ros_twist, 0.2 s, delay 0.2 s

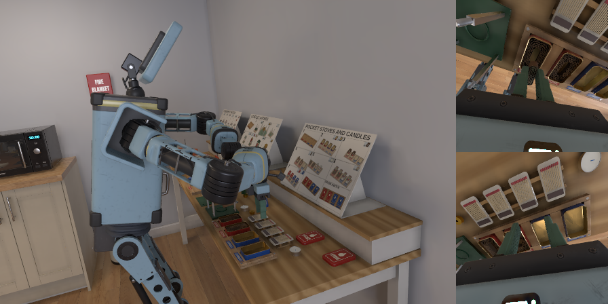R 398 -279 906, 0 0 -100, -14 -99 0, 45. L 331 -111 911, -15 0 -99, 16 -99 -3, 15. Base. Camera 2 -1222 1386, 29 93 -23, 94 -32 -10

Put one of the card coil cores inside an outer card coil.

right_twist: {linear: {x: 0.000, y: 0.000, z: 0.000}, angular: {x: 0.00, y: 0.00, z: 0.00}}
right_gripper: {position: 0.045}
left_twist: {linear: {x: 0.000, y: 0.002, z: -0.053}, angular: {x: 0.00, y: 0.02, z: -0.10}}
left_gripper: {position: 0.011}
cmd_vel: {linear: {x: 0.000, y: 0.000}, angular: {z: 0.00}}
